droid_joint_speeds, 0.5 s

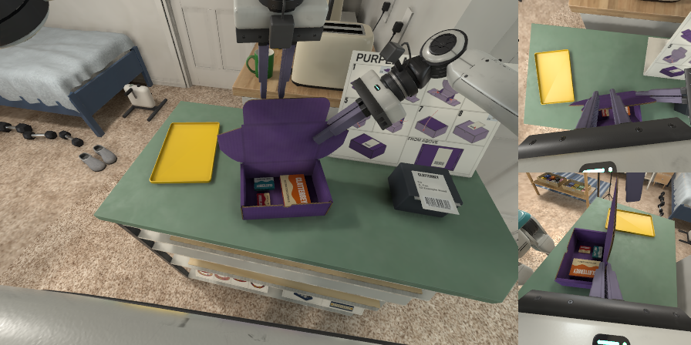R joints 77 34 -71 67 118 -81 -71, 543 -85 156, -14 69 -71, 98 18 -1, 3. L joints 110 11 -92 74 95 -93 73, 550 35 265, 23 4 -97, 19 -98 0, 26. Torso joints 401. Base. Head 8 52. Camera 144 10 503, 61 8 -79, 13 -99 0

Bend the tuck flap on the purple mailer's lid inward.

[0.00, 0.00, 0.00, 0.00, 0.00, 0.00, 0.00, 1.00, 0.00, 0.03, 0.01, 0.10, 0.00, 0.00, 0.08, 0.80, 0.000, 0.000, 0.000, 0.000, 0.00, 0.00]
